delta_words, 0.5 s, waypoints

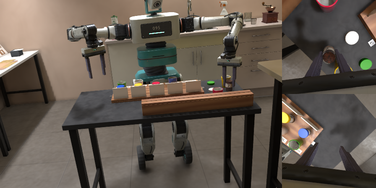R -304 458 1559, 0 100 0, -84 0 -54, 74. L 472 600 1568, 0 100 0, -84 0 54, 42. Base. Camera 642, -4 36 93, 99 10 0

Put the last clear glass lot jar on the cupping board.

R right 0 tipaway 0 L left 54 up 42 away 11 tipaway 0 close 10 B500500500
